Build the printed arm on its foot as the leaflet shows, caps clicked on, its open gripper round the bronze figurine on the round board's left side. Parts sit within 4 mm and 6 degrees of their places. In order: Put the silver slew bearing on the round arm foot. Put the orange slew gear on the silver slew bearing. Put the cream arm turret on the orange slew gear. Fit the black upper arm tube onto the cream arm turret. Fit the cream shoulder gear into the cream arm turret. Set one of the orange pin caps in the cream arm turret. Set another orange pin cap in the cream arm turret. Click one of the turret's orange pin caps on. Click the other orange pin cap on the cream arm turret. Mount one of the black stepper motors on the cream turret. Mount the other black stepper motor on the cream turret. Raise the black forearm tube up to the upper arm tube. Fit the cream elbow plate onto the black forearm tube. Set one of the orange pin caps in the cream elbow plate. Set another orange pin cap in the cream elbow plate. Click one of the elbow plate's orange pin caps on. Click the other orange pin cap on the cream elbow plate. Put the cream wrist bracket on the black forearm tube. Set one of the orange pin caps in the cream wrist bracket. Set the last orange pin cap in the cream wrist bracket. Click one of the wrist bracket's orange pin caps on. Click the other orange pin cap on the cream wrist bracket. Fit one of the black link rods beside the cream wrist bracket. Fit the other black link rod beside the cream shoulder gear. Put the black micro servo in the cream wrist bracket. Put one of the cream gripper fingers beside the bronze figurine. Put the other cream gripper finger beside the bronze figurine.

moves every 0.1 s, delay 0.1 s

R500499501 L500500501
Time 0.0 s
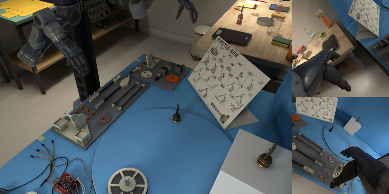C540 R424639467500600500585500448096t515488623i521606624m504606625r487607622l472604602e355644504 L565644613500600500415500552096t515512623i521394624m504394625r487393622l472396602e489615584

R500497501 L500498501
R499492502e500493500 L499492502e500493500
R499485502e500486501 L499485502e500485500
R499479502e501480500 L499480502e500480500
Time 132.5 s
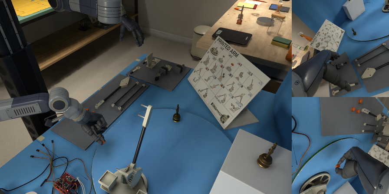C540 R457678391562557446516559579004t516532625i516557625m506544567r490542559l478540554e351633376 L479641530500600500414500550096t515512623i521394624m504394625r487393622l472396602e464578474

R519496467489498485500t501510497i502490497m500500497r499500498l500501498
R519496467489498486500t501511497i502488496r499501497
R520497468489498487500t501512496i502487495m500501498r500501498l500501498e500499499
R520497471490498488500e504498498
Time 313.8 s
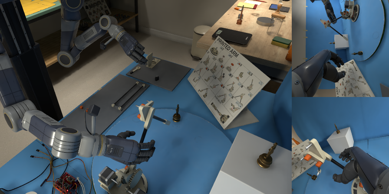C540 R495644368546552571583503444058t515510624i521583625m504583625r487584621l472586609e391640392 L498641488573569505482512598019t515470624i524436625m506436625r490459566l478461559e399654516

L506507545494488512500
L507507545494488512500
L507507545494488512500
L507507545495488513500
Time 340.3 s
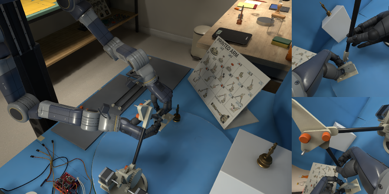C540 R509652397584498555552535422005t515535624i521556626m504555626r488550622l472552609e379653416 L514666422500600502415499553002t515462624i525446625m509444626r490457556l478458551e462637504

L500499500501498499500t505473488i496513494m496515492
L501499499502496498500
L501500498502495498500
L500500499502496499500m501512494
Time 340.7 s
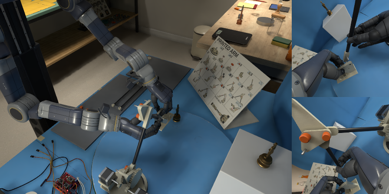C540 R509652397584498555552535422005t516536624i521556626m504555626r488550622l472552609e379653416 L515666422502600505413500549002t515462624i524445625m504445625r490457556l478458551e462636503

L499499500501498499500
hold
hold
L501500500499505502500m498513493
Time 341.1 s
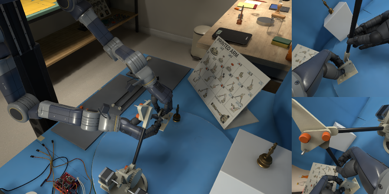C540 R509652397584498555552535422005t516536624i521556626m504555626r488550622l472552609e379653416 L515666421503600506412500547002t516462625i524445625m507445625r490457556l478458551e462636502

L502500499498510503500
L502500499499508502500
L502500499500503501500
L502499499
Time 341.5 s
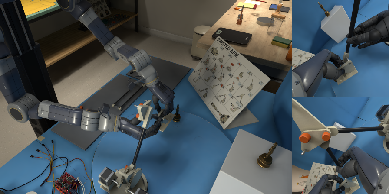C540 R509652397584498555552535422005t516536624i521556626m504555626r488550622l472552609e379653416 L516666421500600504417498556002t515462625i524445625m505445625r490457556l478458551e463635503

L502498498e505495499
L503499497
L504499498
L502499499
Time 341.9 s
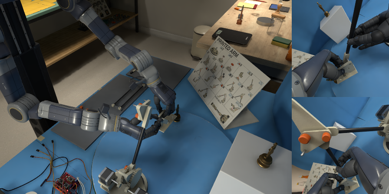C540 R509652397584498555552535422005t515536624i521556626m504556626r488550622l472552609e379653416 L517666420500600504417497556002t515462625i524445625m505445625r490457556l478458551e465633502

hold
hold
L498498501
L496498502
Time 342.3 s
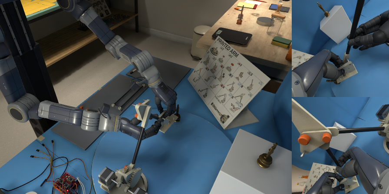C540 R509652397584497555552535422005t515536624i521556626m504556626r488550622l472552609e379653416 L518666420500600504417498556002t515462625i524446625m505445625r490457556l478458551e464633502

L495499503499500500500
L495499503
hold
L498499501
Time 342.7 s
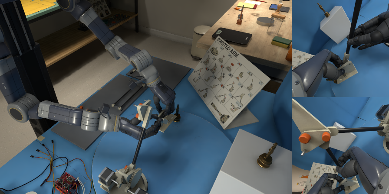C540 R509652397584498555552535422005t515536624i521556626m504556626r488550622l472552609e379653416 L516666420500600503417498556002t515462625i524445625m505445625r490457556l478458551e464635503

Lt504472487m500512493
hold
hold
L497498502501498500500
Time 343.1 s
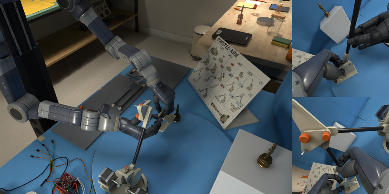C540 R509652397584498555552535422005t515536624i521556626m504556626r488550622l472552609e379653416 L516666420500600503417498556002t515462624i524445625m505445625r490457556l478458551e464635503

L495498503502497499500
L496498501
L500499499
L502499499
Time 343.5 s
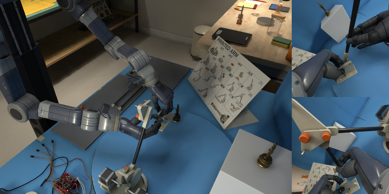C540 R509652397584498555552535422005t515536624i521556626m504556626r488550622l472552609e379653416 L515666421501600505416498554002t515462624i524445625m505445625r490457556l478458551e463635503

L503500499
L503499498t503473488
L503499497
L502499498
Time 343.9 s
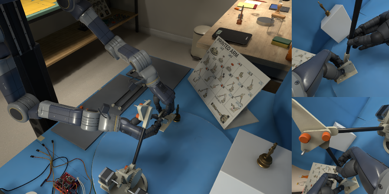C540 R509652397584498555552535422005t515536624i521556626m504556626r488550622l472552609e379653416 L517666420500600505416498554002t514462624i524445625m505445625r490457556l478458551e464633501

hold
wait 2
L500499500
L502499499500499500500
L505499497499499500500
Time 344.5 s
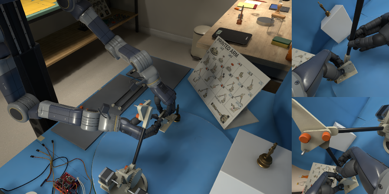C540 R509652397584498555552535422005t515536624i521556626m504556626r488550622l472552609e379653416 L518666419500600505416498553002t514462624i524445625m505445625r490457556l478458551e465633501

L506499496499499500500
L505499497499499499500
L503499498
hold
